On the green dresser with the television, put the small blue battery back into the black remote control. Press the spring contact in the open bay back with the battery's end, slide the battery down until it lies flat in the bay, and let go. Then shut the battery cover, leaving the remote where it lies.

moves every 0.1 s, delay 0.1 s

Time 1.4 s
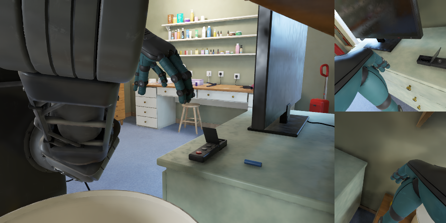C512 R498517378515597521582500443096t515488623i521606624m504606625r487607622e483491296 L483524493516598485405511471096t515512623i521394624m504394625r487393622e384539508

hold
B500500497
B500500488
B500500475
B500500461
B500500450
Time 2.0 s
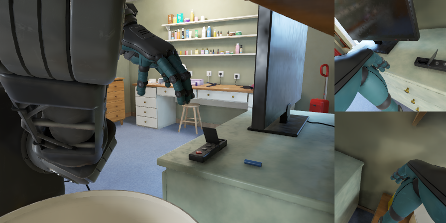C512 R497517374516597520579500439096t515488623i521606624m504606625r487607622e480491294 L488524490515598485404511475096t515512623i521394624m504394625r487393622e388538508

B500500439
B500500431
B500500424
B500500419
B500500416
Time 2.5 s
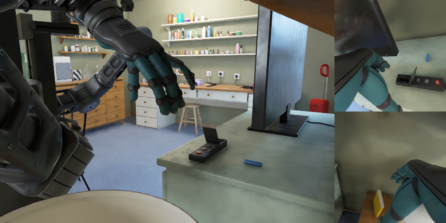C512 R492517353520597516564500423096t515488623i521606624m504606625r487607622e459491280 L509524468511598482401511497096t515512623i521394624m504394625r487393622e414538509

B500500416
B500500418
B500500422
B500500428
B500500437
